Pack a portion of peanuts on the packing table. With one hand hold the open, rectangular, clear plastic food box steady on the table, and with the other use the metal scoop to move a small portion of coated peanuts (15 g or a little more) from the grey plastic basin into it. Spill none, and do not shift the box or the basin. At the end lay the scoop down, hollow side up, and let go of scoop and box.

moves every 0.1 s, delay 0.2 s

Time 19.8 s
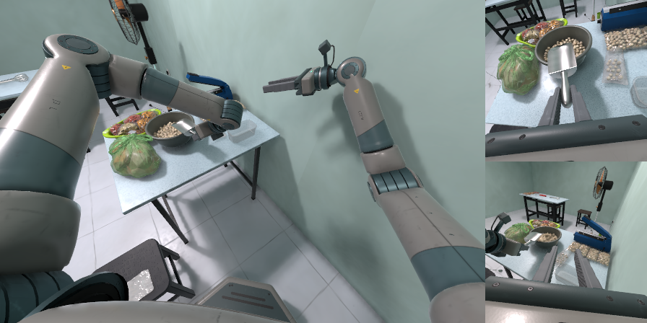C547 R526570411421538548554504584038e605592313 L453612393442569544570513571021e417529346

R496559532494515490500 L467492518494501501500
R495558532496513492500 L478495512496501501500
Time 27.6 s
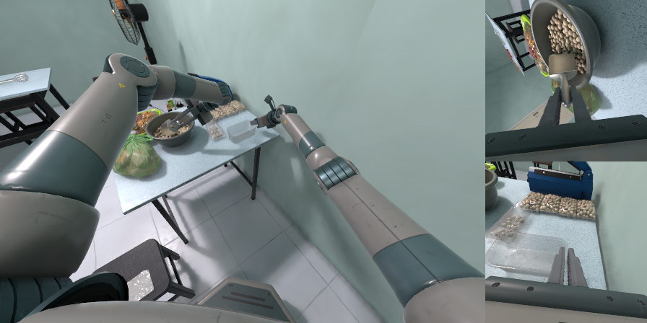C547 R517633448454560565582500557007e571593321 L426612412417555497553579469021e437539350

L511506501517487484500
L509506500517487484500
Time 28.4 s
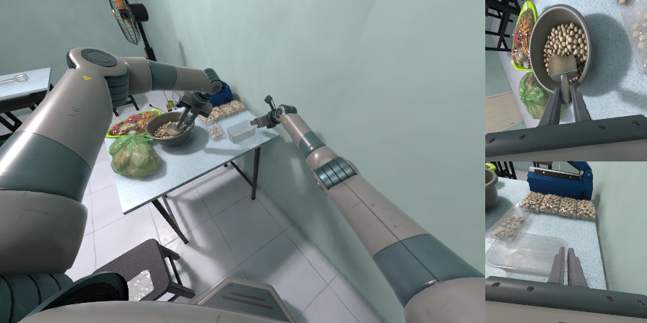C547 R517633448454560565582500557007e571593321 L432616413440580503578559520021e422535348

L505502498519490486500
L503502498520491487500
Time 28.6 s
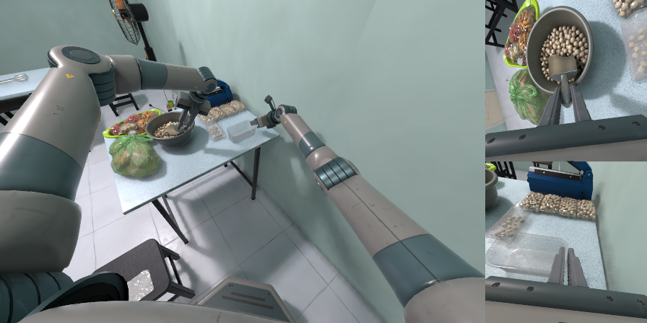C547 R517633448454560565582500557007e571593321 L433617413446584508581549532021e416534346

L501501497521492488500e467496486
L498500495521496492500
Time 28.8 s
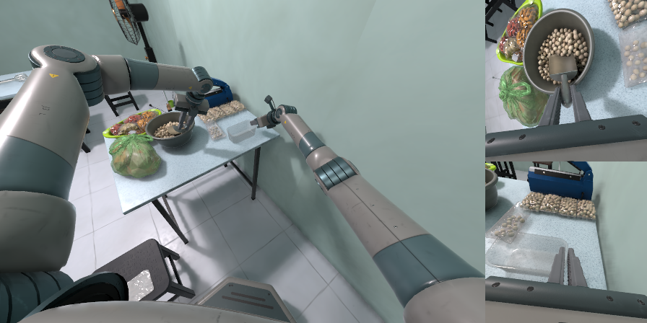C547 R517633448454560565582500557007e571593321 L434617413451586513582541539021e410533344

L493498492520500497500
L487496488519505502500
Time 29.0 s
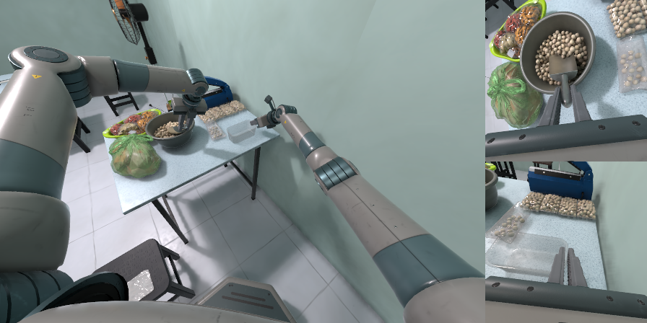C547 R517633448454560565582500557007e571593321 L434618413456588521582530548021e403532341

L483494485519509506500
L481493483518512509500
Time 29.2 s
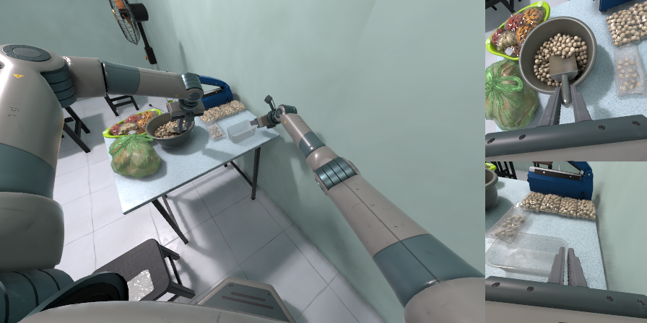C547 R517633448454560565582500557007e571593321 L433618411460586533583518553021e398531338

L481493482517513511500
L484493484514511510500
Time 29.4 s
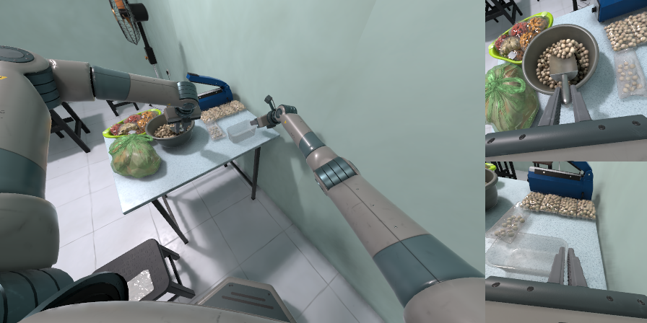C547 R517633448454560565582500557007e571593321 L430617409460580544585514551021e392531335

L489495487510508508500e485510491
L494496492506504505500e490511495
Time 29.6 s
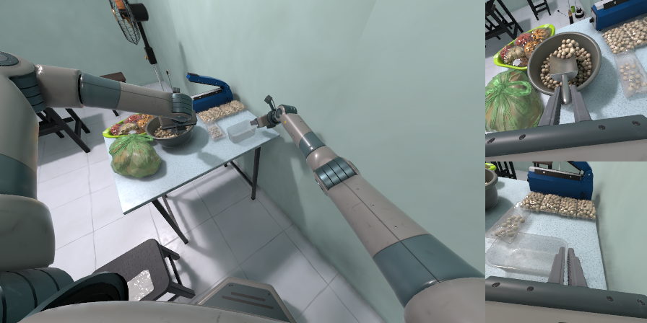C547 R518633448454560565582500557007e571593321 L428617407460575553587513547021e386532332

L497498496503502503500e497508499
hold
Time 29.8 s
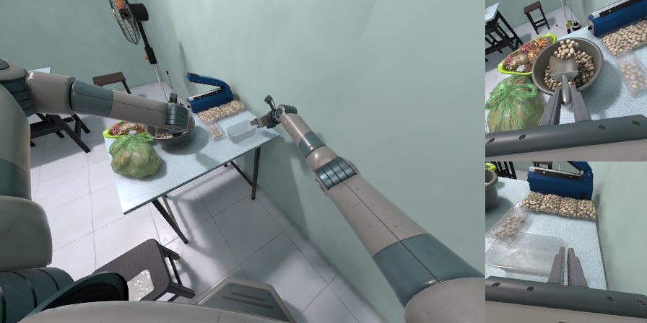C547 R518633448454560565582500557007e571593321 L425616404459566563590515542021e383533330

hold
hold
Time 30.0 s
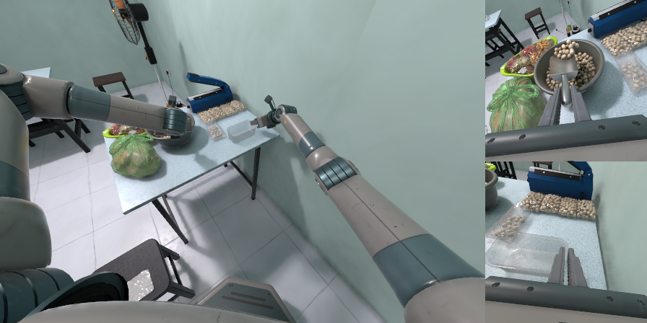C547 R518633448454560565582500557007e571593321 L424615404459564565590516541021e382534329

L501498498501500500500
hold
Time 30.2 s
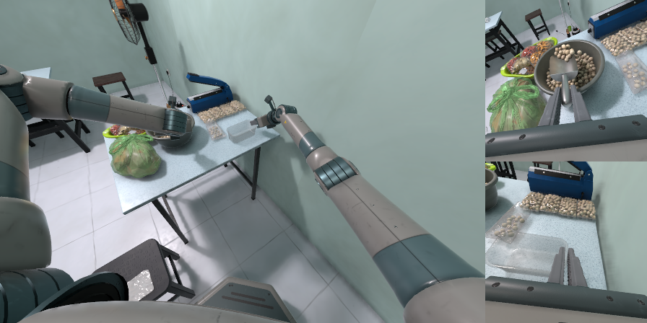C547 R518633448454560565582500557007e571593321 L424615404459564565590516541021e382534329

hold
hold
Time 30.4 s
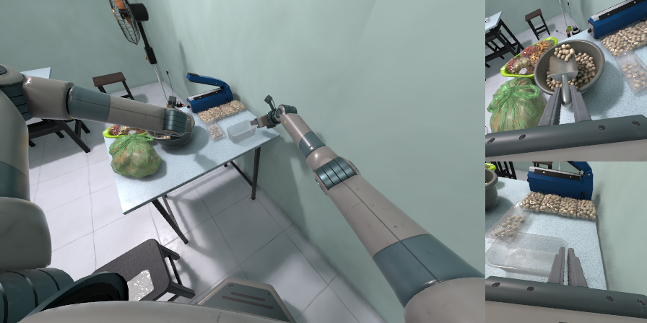C547 R518633448454560565582500557007e571593321 L424615403459564565590516541021e382534329

L501498500502500500500
L501498500503500500500
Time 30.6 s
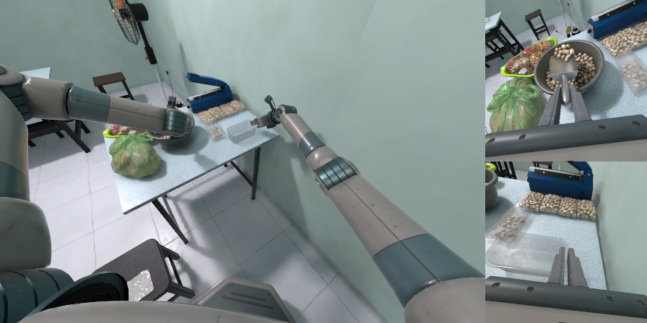C547 R518633448454560565582500557007e571593321 L424615403459564565590516541021e382534329

L502497501505500499500
L503496501508501498500
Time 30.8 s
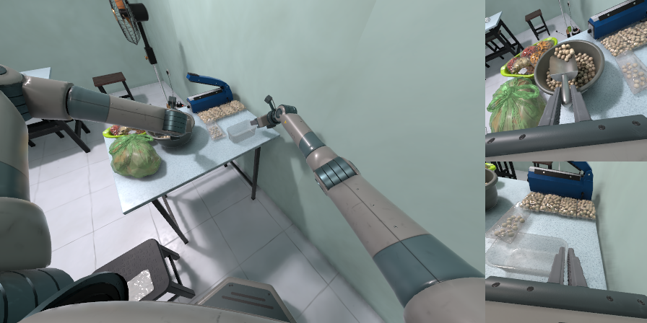C547 R518633448454560565582500557007e571593321 L424615403459564565590516541021e382534329

L504495502510501498500
L505495502512502497500
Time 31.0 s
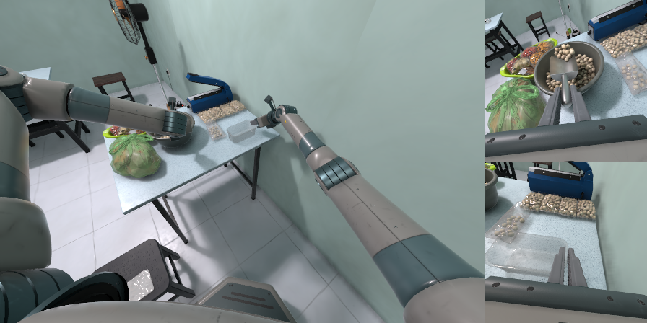C547 R518633448454560565582500557007e571593321 L424615404459562567590514541021e381535329

L505495502511502497500
L505495502510502497500
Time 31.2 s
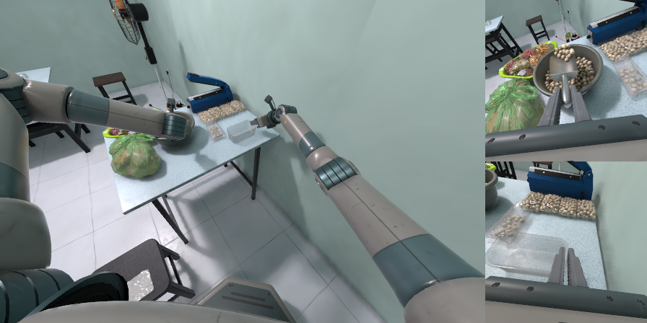C547 R518633448454560565582500557007e571593321 L424615404460560569590512541021e380536328

L503496502508501498500
L502496501506500499500
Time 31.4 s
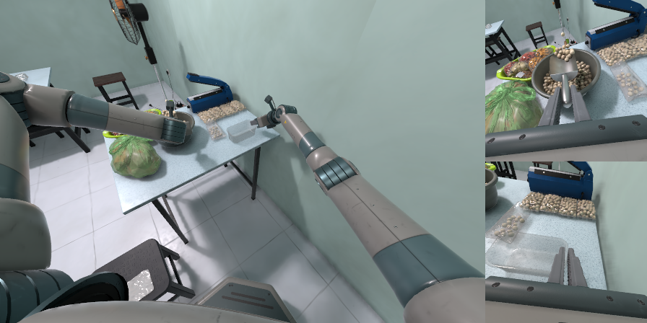C547 R518633448454560565582500557007e571593321 L425614405462556574591507541021e380538328

hold
L501498499
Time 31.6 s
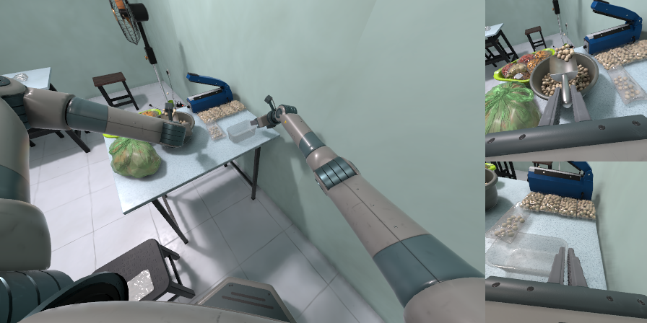C547 R518633448454560565582500557007e571593321 L426614405464552578592503540021e379539327

hold
hold
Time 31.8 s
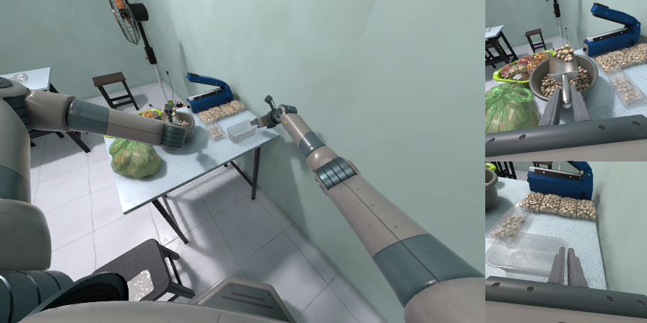C547 R518633448454560565582500557007e571593321 L426614405464550579591501540021e379540327

hold
hold
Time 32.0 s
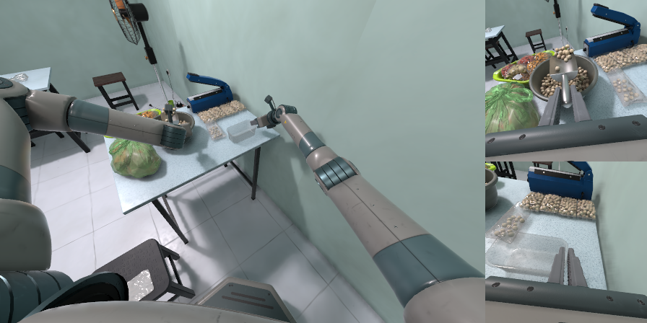C547 R518633448454560565582500557007e571593321 L426614405464550579591501540021e379540328

hold
hold
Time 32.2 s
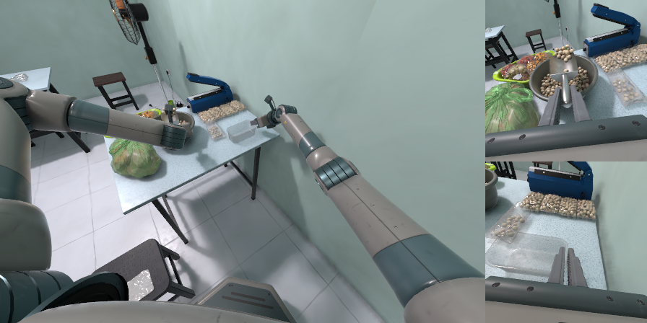C547 R518633448454560565582500557007e571593321 L426614405464550579591501540021e379540328

hold
hold
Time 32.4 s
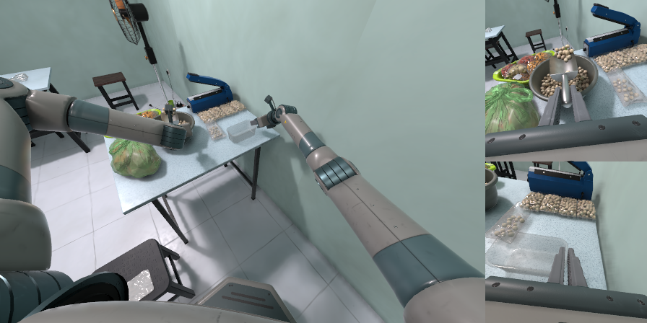C547 R518633448454560565582500557007e571593321 L426614405464550579591501540021e379540328

hold
hold
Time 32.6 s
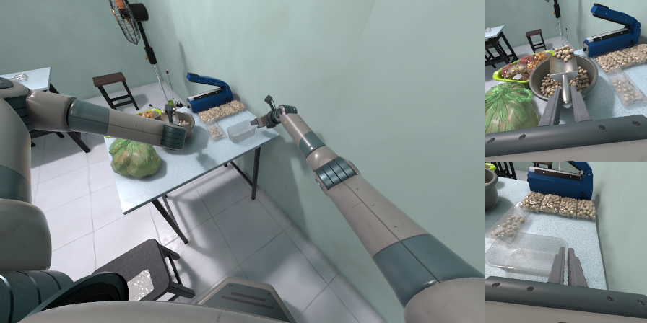C547 R518633448454560565582500557007e571593321 L426614405464550579591501540021e379540328

hold
hold
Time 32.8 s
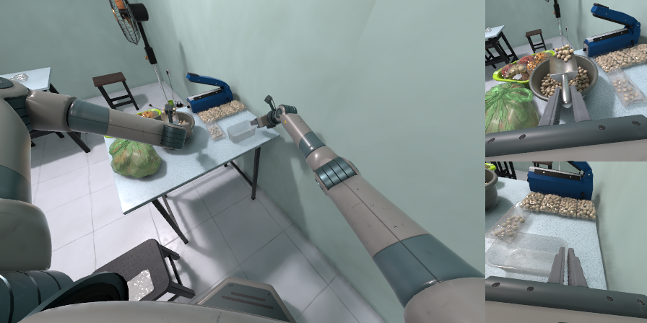C547 R518633448454560565582500557007e571593321 L426614405464550579591501540021e379540328

hold
hold
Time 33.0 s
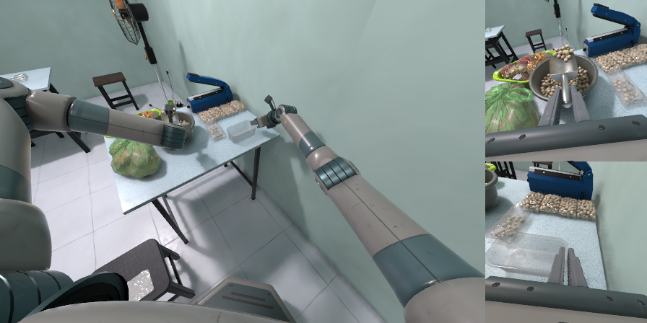C547 R518633448454560565582500557007e571593321 L426614405464550579591501540021e379540328

hold
L506498498501501500500
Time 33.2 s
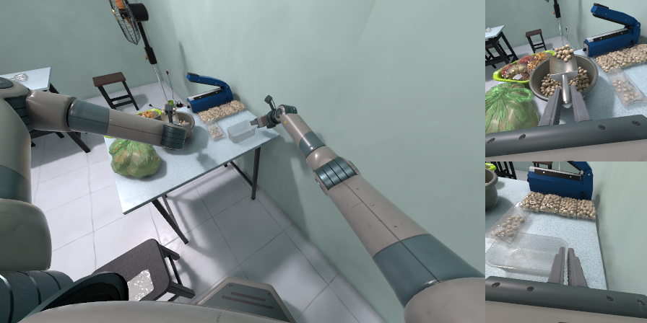C547 R518633448454560565582500557007e571593321 L426614405464550579591501541021e379540328

L514498497501503500500e508498506
L528499495501506500500e513500510
L540499493502508500500e518501514
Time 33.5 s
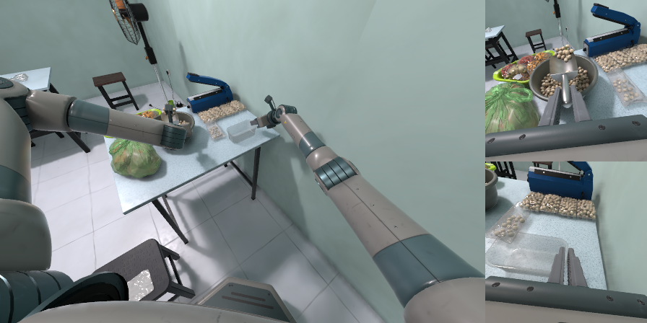C547 R518633448454560565582500557007e571593321 L426614405464550579591501540021e379540328

L552501491502510499500e524502518
L560501490502512499500e531502521
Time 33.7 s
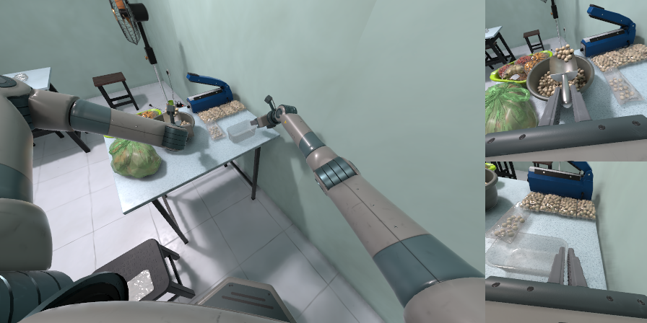C547 R518633448454560565582500557007e571593321 L430614405467550580593501538021e381540329

L565501489502513499500
L567501488502513499500
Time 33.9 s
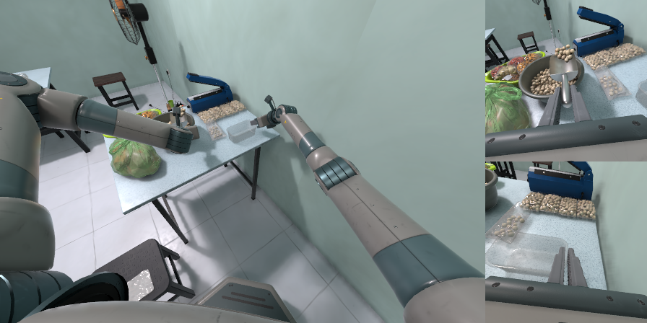C547 R518633448454560565582500557007e571593321 L438614404471549582595500533021e384540332

L566502489502513498500e536507520
L565503491502513498500e537507519
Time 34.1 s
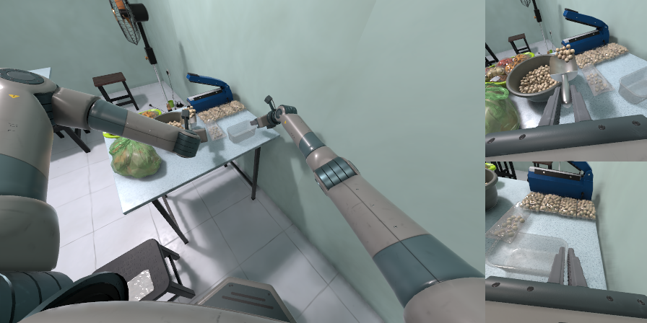C547 R518634448454560565582500557007e571593321 L448615402478549585597499526021e390540335

L564507492501514499500e535508517
L562510494500514499500e534509515
